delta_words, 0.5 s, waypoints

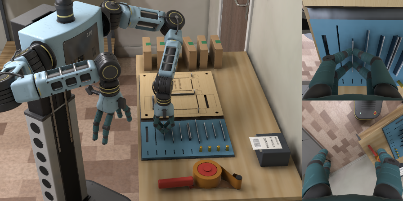R -135 888 1126, 0 100 0, 53 0 85, 112, tips 19 -66 131, 19 66 131, -19 66 131, -19 -66 131. L 35 1213 1529, 0 100 0, 100 0 3, 0, tips 18 6 130, 19 -6 130, -19 -6 130, -19 6 130. Base. Camera 2056, -1 57 82, 100 2 0

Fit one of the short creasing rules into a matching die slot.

R away 1 L right 10 up 28 away 148 tipaway 0t500486492i500522486m500523486r500477486 B500500500
